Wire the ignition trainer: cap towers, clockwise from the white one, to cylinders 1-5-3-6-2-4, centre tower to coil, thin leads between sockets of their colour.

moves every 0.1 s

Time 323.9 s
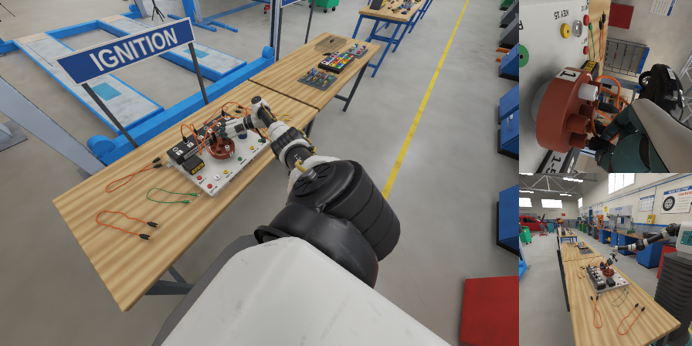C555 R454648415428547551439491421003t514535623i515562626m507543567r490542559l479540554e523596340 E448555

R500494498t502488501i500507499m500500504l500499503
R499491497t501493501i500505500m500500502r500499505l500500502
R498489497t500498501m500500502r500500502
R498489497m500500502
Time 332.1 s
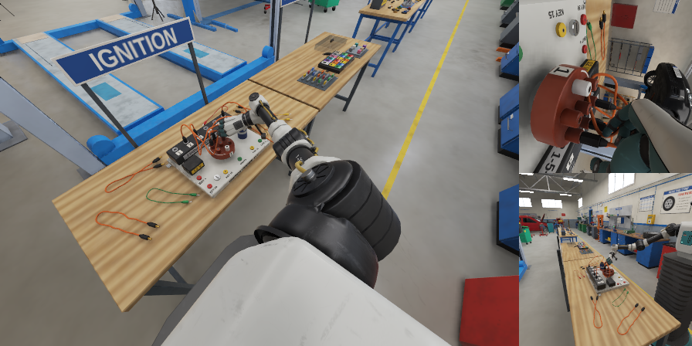C555 R454646416431551551438494422019t515524624i515572625m506543574r490540566l478540558e524597340 E448555

R502494497i500498501
R506487494l501499501
R511479491i500497500
R513474488501500500500i500497500
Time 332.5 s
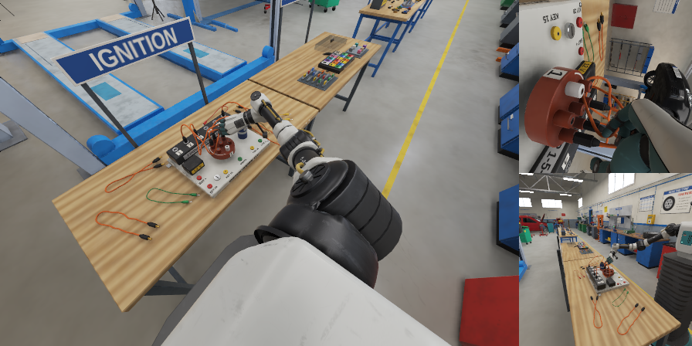C555 R456642414431551551438494422018t515524624i515570626m506543574r490540566l479539560e532598338 E448555

R512479484
R509493479
R505505477
R503510479
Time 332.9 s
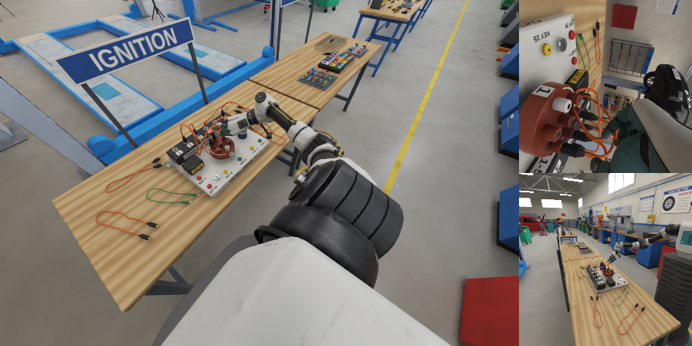C555 R460638407431551551438495422017t515524624i515569626m506543574r490540566l479539560e546598335 E448555

R501508485
R500503492
hold
R500499499
hold
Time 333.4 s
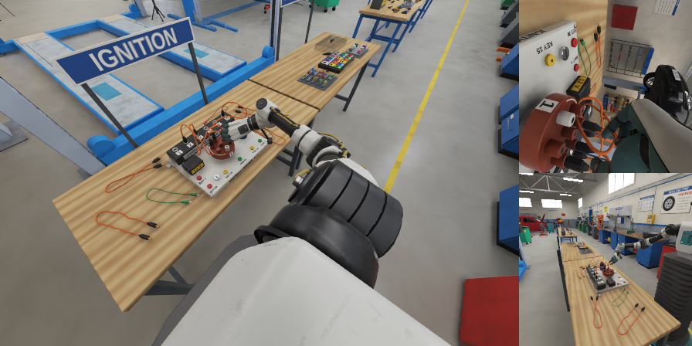C555 R460641403431551551438494422017t515524624i515569626m506543574r490540566l479539560e549598333 E448555

B501498500
B503492500
B507483500
B511473499
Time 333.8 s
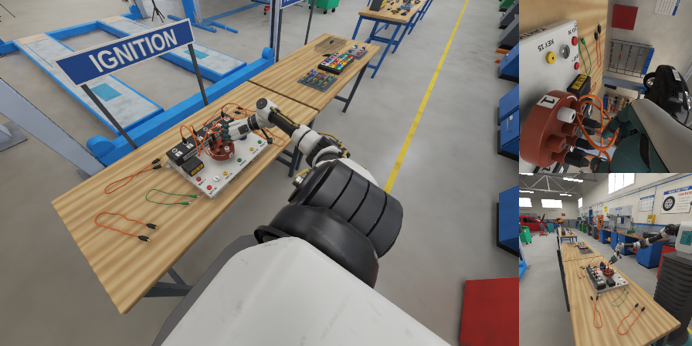C555 R461640404431551551438495422017t515524624i515569626m506543574r490540566l479539560e549598335 E448555

B515464499
B518457499
B520451499
B522446499
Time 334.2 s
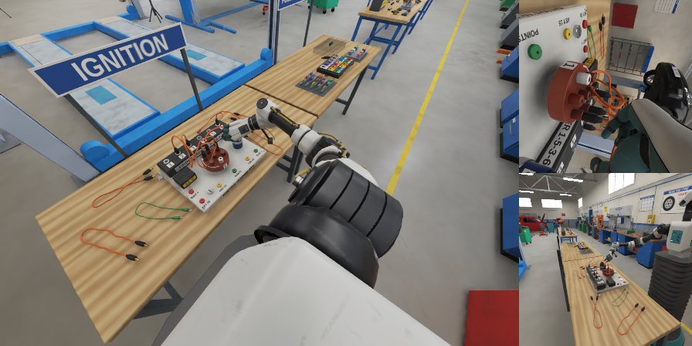C555 R461641404431551551438494422017t515524624i515569626m506543574r490540566l479539560e549598334 E448555

B524443499
B525440498
B525438498
B525439499
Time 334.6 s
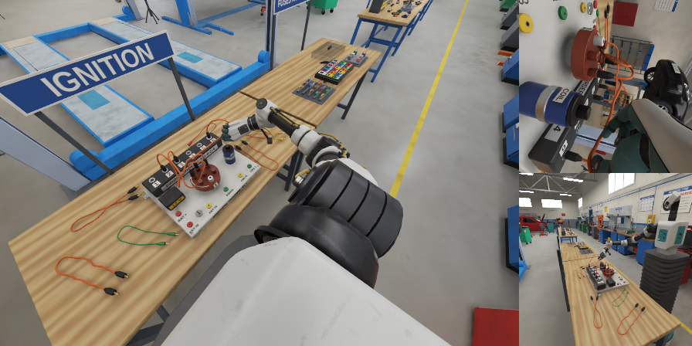C555 R460641403431551551438494422014t515528624i515569626m506544574r490540566l479539560e549598333 E448555

Rt500496501 B525441499
Rt499494501 B523444498
Rt499489502 B521449498
Rt497478505 B519454498
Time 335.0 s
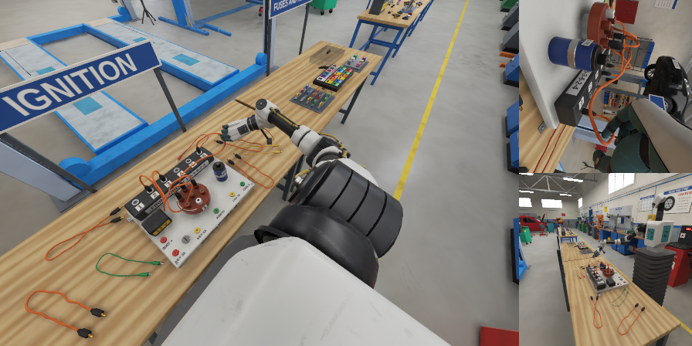C555 R460641403431551551438494422013t515529624i515570626m506544574r490540566l479539560e549598333 E448555

Rt499494501 B516461499
Rt500501500 B512469500
Ri501493499 B509478500
B506487500
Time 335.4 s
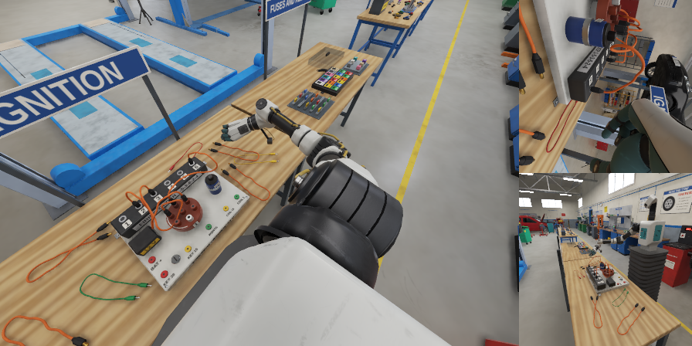C555 R460641402431551551438494422018t515524625i515569626m506544574r490540566l479539560e549598331 E448555

Ri500500499
hold
Ri500501500
hold
